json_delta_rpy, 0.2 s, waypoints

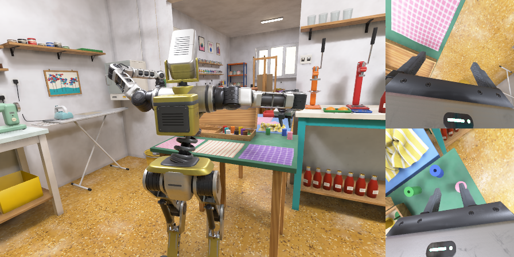R 505 -538 91, 36 -22 -91, -55 -84 -1, 44. L 413 280 243, 0 0 -100, 0 100 0, 110. Base. Camera -854 -284 399, 94 26 -23, 26 -97 -5

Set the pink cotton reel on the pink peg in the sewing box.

{"right": {"position": {"x": -8.0, "y": -24.5, "z": -6.9}, "rotation": {"roll": 0.0, "pitch": 0.0, "yaw": -1.9}}, "base": {"forward": -0.1, "left": 0.0, "turn_left": 0.0}}
